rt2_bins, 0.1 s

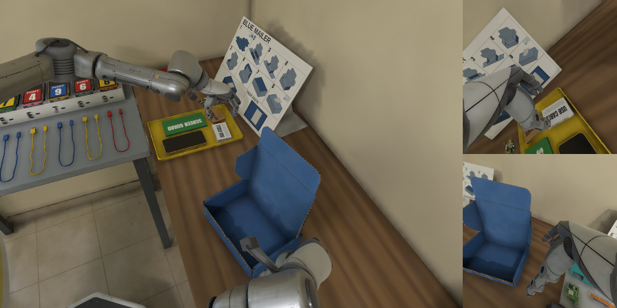R 601 -230 189, -1 42 -91, 100 0 -2, 74, tips 9 -10 133, 16 112 134, 7 47 80, -11 44 71. L 756 326 94, 2 3 -100, -97 23 -1, 64, tips 12 -11 134, 25 -91 135, 7 -91 135, -11 -44 72. Base. Camera 372 -407 795, 34 59 -74, 86 -50 -1

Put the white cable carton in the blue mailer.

0 128 128 128 128 128 128 74 128 128 128 128 128 128 128 128 128 128 128 128 128 127 118 128 128 128 99 128 128 128 128 128 128 128 128 128 128 128 128 128 128 128
